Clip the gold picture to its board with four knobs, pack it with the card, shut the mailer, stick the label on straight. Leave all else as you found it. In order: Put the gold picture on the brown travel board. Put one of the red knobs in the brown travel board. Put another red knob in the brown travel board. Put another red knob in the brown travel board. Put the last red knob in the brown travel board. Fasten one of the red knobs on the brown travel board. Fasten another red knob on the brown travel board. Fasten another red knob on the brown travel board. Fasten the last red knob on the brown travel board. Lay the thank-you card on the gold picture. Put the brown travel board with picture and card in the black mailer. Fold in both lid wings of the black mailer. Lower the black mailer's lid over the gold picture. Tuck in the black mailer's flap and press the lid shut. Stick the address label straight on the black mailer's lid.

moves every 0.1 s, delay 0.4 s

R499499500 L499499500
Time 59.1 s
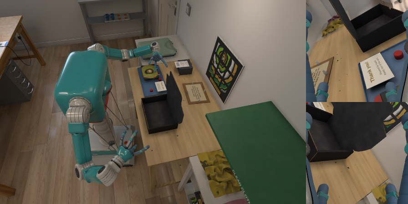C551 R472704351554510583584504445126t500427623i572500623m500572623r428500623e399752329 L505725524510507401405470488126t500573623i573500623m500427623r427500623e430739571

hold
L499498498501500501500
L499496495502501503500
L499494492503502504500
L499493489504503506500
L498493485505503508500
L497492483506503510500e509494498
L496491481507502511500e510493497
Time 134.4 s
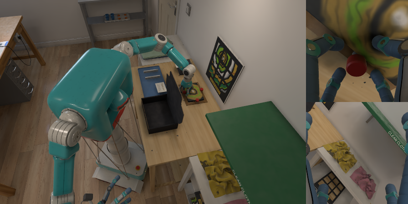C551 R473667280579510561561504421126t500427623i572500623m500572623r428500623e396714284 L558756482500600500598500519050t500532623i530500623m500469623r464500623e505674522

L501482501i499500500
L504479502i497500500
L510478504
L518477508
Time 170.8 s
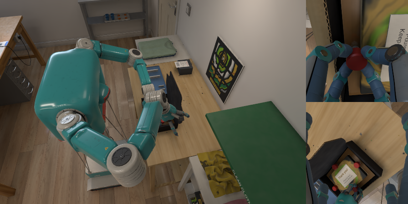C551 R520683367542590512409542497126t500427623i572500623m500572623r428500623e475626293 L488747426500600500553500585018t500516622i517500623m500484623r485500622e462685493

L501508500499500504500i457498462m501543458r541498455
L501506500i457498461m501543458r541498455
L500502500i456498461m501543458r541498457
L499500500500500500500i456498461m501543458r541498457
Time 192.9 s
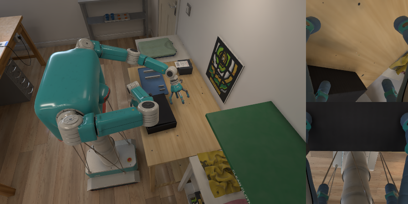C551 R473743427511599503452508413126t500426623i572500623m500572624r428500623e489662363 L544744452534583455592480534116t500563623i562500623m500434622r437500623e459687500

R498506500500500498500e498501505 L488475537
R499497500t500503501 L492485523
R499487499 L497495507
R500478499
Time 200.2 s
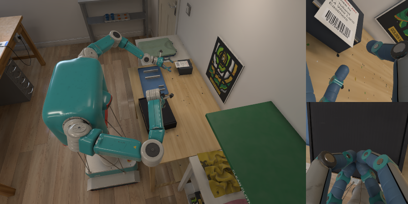C551 R506716413518590540456544421003t500491624i507500625m500507625r490500624e493673321 L532739544596527499527404508036t500525623i592500612m500475623r403500608e421682546

hold
Rm500491495
Ri491500495 L505502500500500498500t500495500m500505500
L514509502500499495500
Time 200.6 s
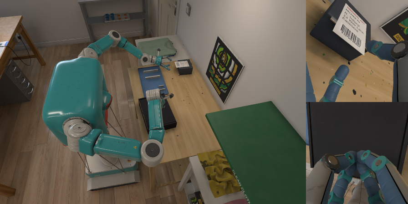C551 R506716413518590540456543421001t500493624i507500625m500507625r492500624e493674321 L529739549597524505524403503036t500525623i592500612m500475623r403500608e420683547

Rm500492495 L519514502500499494500t500495500m500505500
L519512501500500494500t500496498m500506498r501500501
Ri492500495 L516507501501500496500t500490495i502500498m500515493r504500504
L514503501t500497499i504500496m500504498r501500501
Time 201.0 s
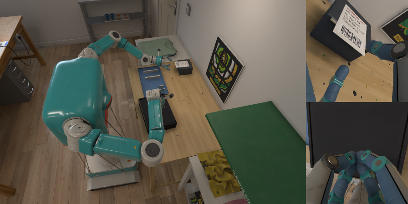C551 R506716413518590540456544421000t500493624i507500625m500506625r492500624e493674321 L530739549597523505523403503034t500524623i592500612m500476623r403500608e421684546

Rt500504497 L513502501t500495498i502500498m500508497r503500503
L513501500t500505503i503500497m500493504r499500499
Rm500493495r506500496 L510500500
Rt500504498 L504499501
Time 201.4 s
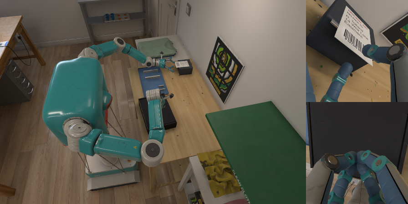C551 R506716413518590540456543421000t500493624i507500625m500507625r492500624e493674321 L539745550599515505515401502018t500516621i592500612m500485621r404500609e428693540

Ri493500496m500493496 Lr497500497
L499498500
Rr506500497 Lm500499500
Lt500495500i505500495m500505500r498500498
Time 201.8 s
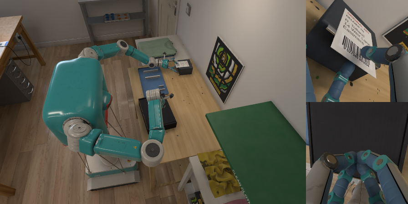C551 R506716413518590540456543421000t500493623i507500624m500507624r493500624e493674321 L544746550599515506515401502018t500517622i591500613m500485622r406500611e434696536

hold
Rm500493496 Lt500495500m500505500
Lt500495500m500505500
Lt500495500m500505500
Lt500495500m500505500
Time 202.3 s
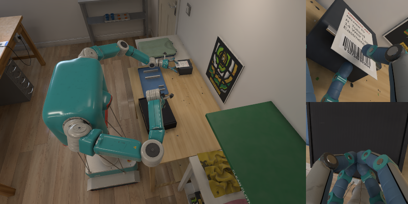C551 R506716413518590540456543421001t500493623i507500624m500507624r492500623e493674321 L545746550599515506515401502017t500515623i591500613m500485623r406500611e434696535

Rt500503498m500494496 Lt500495500m500506500
Ri494500496 Lt500495500m500506500
Lt500499500m500506500
Lt500497498m500504497r498500498
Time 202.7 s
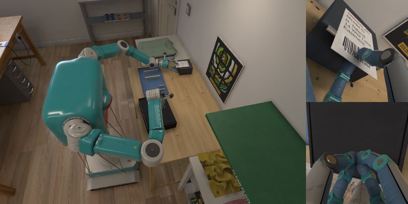C551 R506716413518590540456543421001t500493623i507500624m500507624r492500623e493674321 L545746550599515506515401502006t500509623i592500612m500490624r406500611e434696536

Lt500493495i502500498m500509493r500500499
Lt500489493i499500501m500514489r503500502
Lt500489493i497500503r505500504
Li496500503r504500503
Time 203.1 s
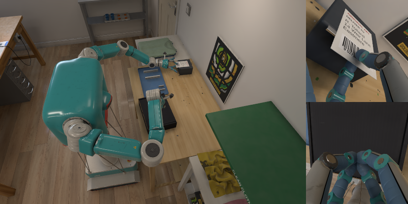C551 R506716413518590540456543421001t500493623i507500624m500507623r492500623e493674321 L545746550599515506514401502000t500507624i592500612m500495624r406500611e434696536

Rm500494497 L496496499i496500503m500513492r503500502
L493491499i496500503
L489488499
Ri494500497 L487487498
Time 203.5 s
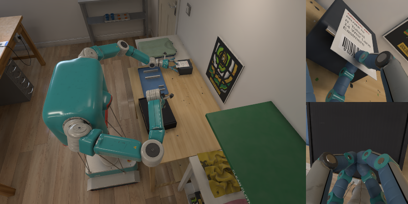C551 R506716413518590540456543421001t500493623i507500623m500507623r492500623e493674321 L545746550599515506514401502000t500506622i589500615m500496622r413500616e434696535

Rr505500497 L490487499t500491495m500514491r498500499
L492487499
L491486499
Rm500495497 L490487498
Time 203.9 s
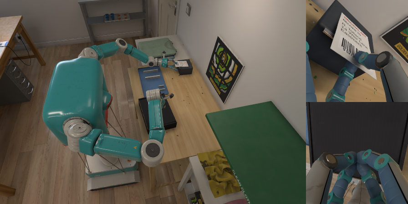C551 R505716413518590540456544421001t500493623i507500623m500507623r492500623e493674321 L541742550599515506515401502000t500505622i585500617m500496622r417500619e430693539

Ri495500497 L493490498
L497494499
hold
L499498500
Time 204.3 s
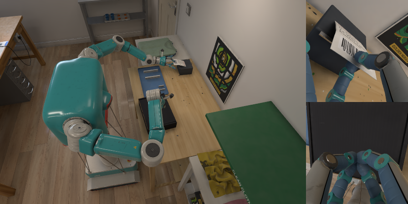C551 R506716413518590540456543421001t500493623i507500624m500507623r492500623e493674321 L538738549599515506515401502000t500505622i585500618m500496622r415500618e426690542

hold
hold
Rt500502500i500500499m500501500r503500500
Ri501500500 L500499501
